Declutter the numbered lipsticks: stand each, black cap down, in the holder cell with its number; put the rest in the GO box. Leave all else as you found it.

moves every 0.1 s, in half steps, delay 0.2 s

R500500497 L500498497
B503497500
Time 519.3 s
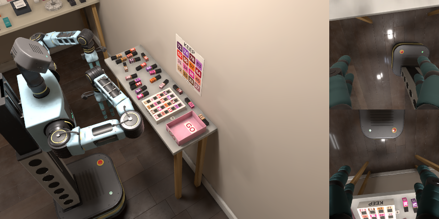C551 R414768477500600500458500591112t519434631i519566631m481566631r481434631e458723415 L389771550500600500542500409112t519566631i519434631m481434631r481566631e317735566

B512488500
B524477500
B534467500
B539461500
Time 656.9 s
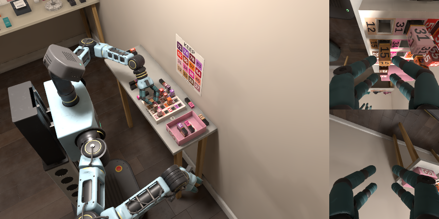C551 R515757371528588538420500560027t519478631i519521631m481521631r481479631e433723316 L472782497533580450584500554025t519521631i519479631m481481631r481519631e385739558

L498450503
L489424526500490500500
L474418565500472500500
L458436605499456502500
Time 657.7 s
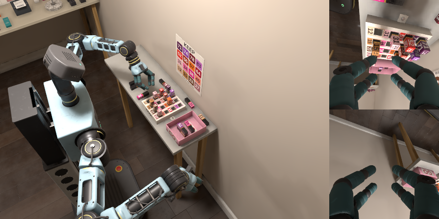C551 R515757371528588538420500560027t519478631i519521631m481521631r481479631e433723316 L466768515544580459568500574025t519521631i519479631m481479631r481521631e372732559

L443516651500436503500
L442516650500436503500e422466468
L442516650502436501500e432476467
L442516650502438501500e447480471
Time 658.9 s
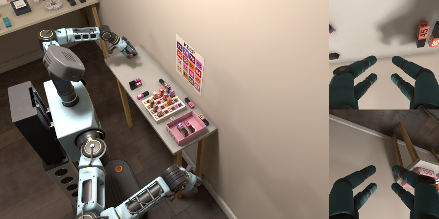C551 R515757371528588538420500560027t519478631i519521631m481521631r481479631e434723316 L437776593555581520464501593026t519521631i519479631m481479631r481521631e339718548

L471566573502468501500
L487562530
L495540507
hold
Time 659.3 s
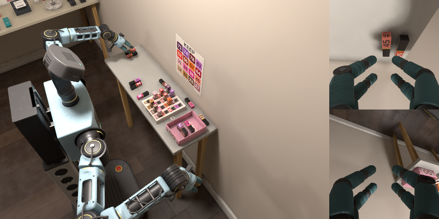C551 R515757372528588537420500560027t519478631i519521631m481521631r481479631e434723316 L430785612548581534441501581026t519521631i519479631m481479631r481521631e343719551

hold
L501500498
hold
L501510498
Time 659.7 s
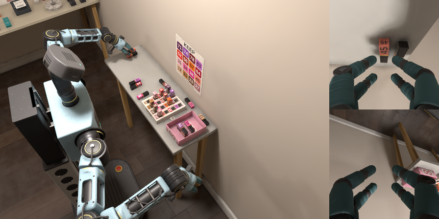C551 R515757371528588537420500560027t519478631i519521631m481521631r481479631e434723316 L430788612547581535441500580026t519521631i519479631m481479631r481521631e344720551

L501526498
L502542497
L502550497
L501542498
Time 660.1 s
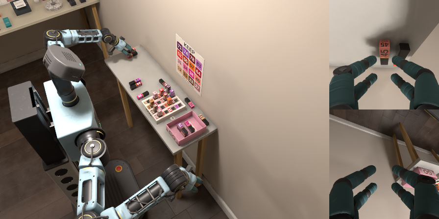C551 R515757371528588537420500560027t519478631i519521631m481521631r481479631e434723316 L430791612547581535441500580026t519521631i519479631m481479631r481521631e344720552

hold
L498508499
hold
hold
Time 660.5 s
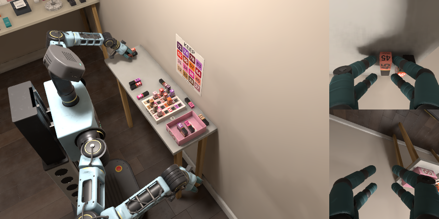C551 R515757372528588537420500560027t519478631i519521631m481521631r481479631e434723316 L431797612547581535441500581026t519521631i519479631m481479631r481521631e346722553

hold
Lt500495500i500506500m500504500r500496500
hold
Lt500495500m500504500r500496500
Lt500499500i500502499m500501500r500499500
hold
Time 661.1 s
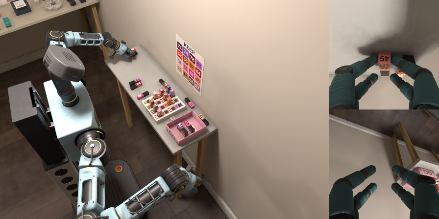C551 R515757371528588537420500560027t519478631i519521631m481521631r481479631e434723316 L430797612547581535441500580019t519518631i519483631m481482631r481518631e346722553

hold
L498466499501500498500
L500428497502500497500
L499382494503500495500e463480479
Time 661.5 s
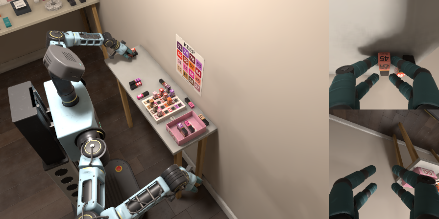C551 R515757371528588537420500560027t519478631i519521631m481521631r481479631e434723316 L430797612547581535441500580018t519517631i519483631m481483631r481517631e346722553

L503358485505500493500e464480478
L520362453t500499499
L540386418501502498500
L560420383499504502500
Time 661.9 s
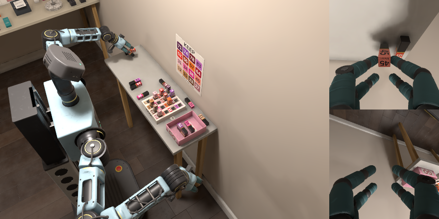C551 R515757371528588537420500560027t519478631i519521631m481521631r481479631e434723316 L431781611549579536440500580018t519517631i519483631m481483631r481517631e342719550

L571450364497504505500
L578470354
L577480351494502505500
L577482351494504505500
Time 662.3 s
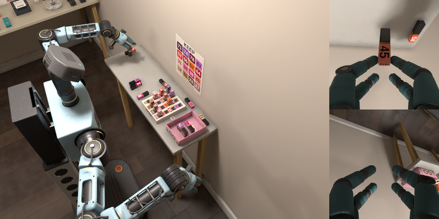C551 R515757371528588537420500560027t519478631i519521631m481521631r481479631e434723316 L439765594549579536441500581018t519517631i519483631m481483631r481517631e340718549

L577482351494504505500
L578482350495504504500
L577482351497504505500e631550536
L577482351495504507500e647546527
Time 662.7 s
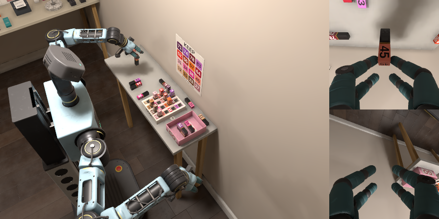C551 R515757371528588537420500560027t519478631i519521631m481521631r481479631e434723316 L452762569547582533442500582018t519517631i519483631m481483631r481517631e350722555

L576480353495504507500e663540511
L577480351495502507500e675534493
L574480352495502504500e675524473
L576482350495504504500e669514457
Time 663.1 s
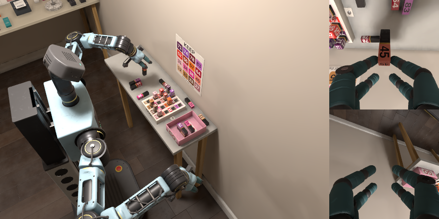C551 R515757371528588537420500560027t519478631i519521631m481521631r481479631e434723316 L466759544544585530444500583018t519517631i519483631m481483631r481517631e374731560

L574482352495504504500e659492443
L576486350495504507500e650460432
Re502502501 L573494354497504505500e633450422
L568524364497504505500e613470418
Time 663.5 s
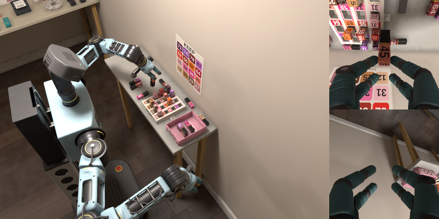C551 R516757371528588537420500560027t519478631i519521631m481521631r481479631e433723316 L479756519542587528445500583018t519517631i519483631m481483631r481517631e404734554

Re498494499 L558554382495504504500
L540580418e553532445
L522580454e522540472
L506560485e503536492
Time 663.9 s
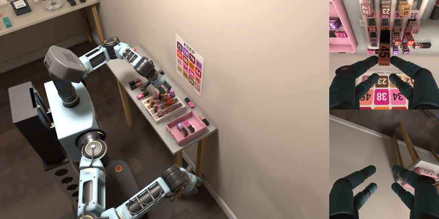C551 R516757371528588537420500560027t519478631i519521631m481521631r481479631e434724316 L491759495538589526446499584018t519517631i519483631m481483631r481517631e425728540

L500532497e496518502
hold
hold
hold
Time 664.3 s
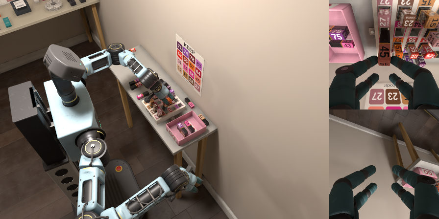C551 R515757371528588537420500560027t519478631i519521631m481521631r481479631e433723316 L494770489538589525446500584018t519517631i519483631m481483631r481517631e428733536

L502504504498502499500
L507508507
L512512511497502498500
L513514509497502498500
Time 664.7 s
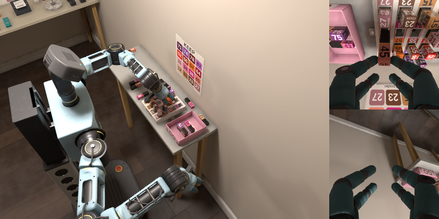C551 R516757371528588538420500560027t519478631i519521631m481521631r481479631e433723316 L494770489539589524447500585018t519517631i519483631m481483631r481517631e428733537

L507520505
L499524502498502499500
L491528499
L488528496
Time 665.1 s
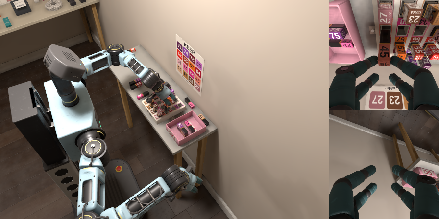C551 R516757371528588538420500560027t519478631i519521631m481521631r481479631e433723316 L497773491540589522448502585018t519517631i519483631m481483631r481517631e427735537

L486528492
L486526492
L489526495
L491526499
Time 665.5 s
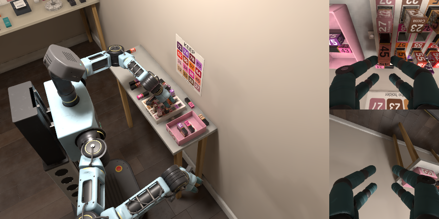C551 R516757371528588538420500560027t519478631i519521631m481521631r481479631e433723316 L495778490540589522448503586018t519517631i519483631m481483631r481517631e426737538

L494520501
L497510500
hold
hold
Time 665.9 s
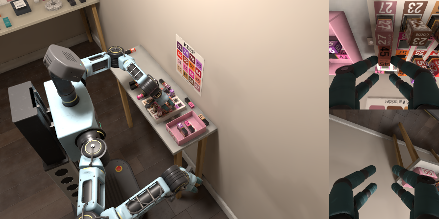C551 R516757371528588538420500560027t519478631i519521631m481521631r481479631e433723316 L494782489540589522448502586018t519517631i519483631m481483631r481517631e425739538

hold
Li500501500
hold
Lt500501500i500499500m500499500r500501500
L497498500t500503500i500497500m500497500r500503500
hold
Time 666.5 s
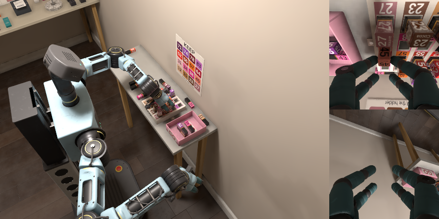C551 R516757371528588538420500560027t519478631i519521631m481521631r481479631e433723316 L494783489540589522448502586018t519517631i519483631m481483631r481517631e425739538

Li500497500
L498494503t500501500m500498500r500502500
L495470507
L490444518
L474440555t500501500
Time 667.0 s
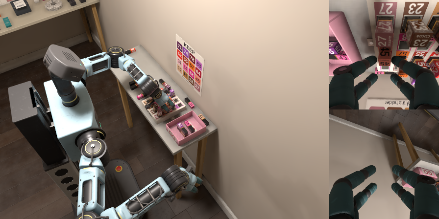C551 R516757371528588538420500560027t519478631i519521631m481521631r481479631e433723316 L494783489540589522448502586024t519520631i519480631m481480631r481520631e425739538

L454454597
L440478631e393482584
L432494646500498500500
L431502647502498501500
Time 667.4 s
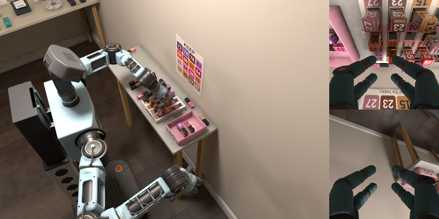C551 R516757371528588538420500560027t519478631i519521631m481521631r481479631e433723316 L491774497540589521449503586026t519521631i519479631m481479631r481521631e420736543

L431506644
L431506644
L432506646502498501500
L432506646
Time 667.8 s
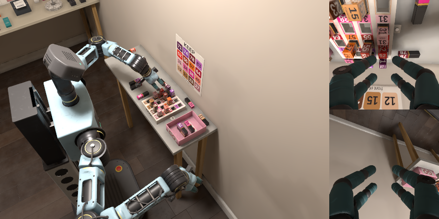C551 R515757371528588538420500560027t519478631i519521631m481521631r481479631e433723316 L480774521540589522448503585026t519521631i519479631m481479631r481521631e398734556

L432506646502498501500
L432506646502498501500
L432506646
L432506646502498501500
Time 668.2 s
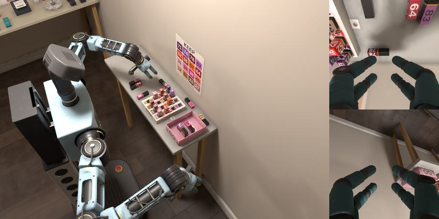C551 R515757371528588538420500560027t519478631i519521631m481521631r481479631e433723316 L469775546540589522448502585026t519521631i519479631m481479631r481521631e375731560

L432504643
L432506643502498501500
L432504643
L432506646503498500500
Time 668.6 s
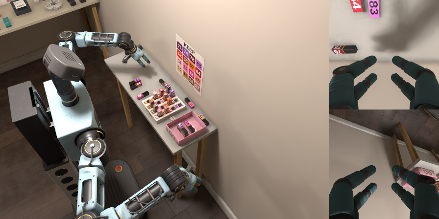C551 R515757371528588538420500560027t519478631i519521631m481521631r481479631e433722316 L457776571539589522447502585026t519521631i519479631m481479631r481521631e359727558

L432504646503498500500
L434506644
L435508642
L435518638502498501500
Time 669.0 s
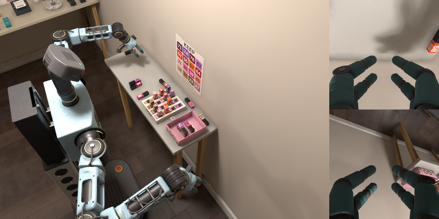C551 R515757371528588538420500560027t519478631i519521631m481521631r481479631e433722316 L446777596539589523447502585026t519521631i519479631m481479631r481521631e353725556

L441530627
L458550588
L477562547
L492550514
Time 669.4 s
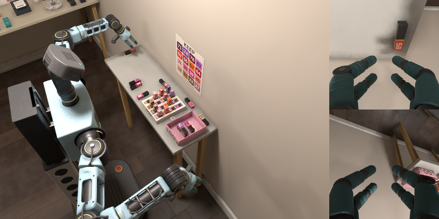C551 R515757371528588538420500560027t519478631i519521631m481521631r481479631e433722316 L435780620539589523446501584026t519521631i519479631m481479631r481521631e356726557

hold
hold
hold
L500500497
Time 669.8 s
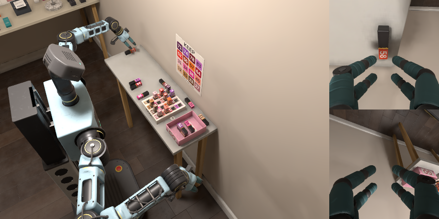C551 R515757372528588537420500560027t519478631i519521631m481521631r481479631e433722316 L432788626538589524446501584026t519521631i519479631m481479631r481521631e359728558

hold
hold
hold
L500498497
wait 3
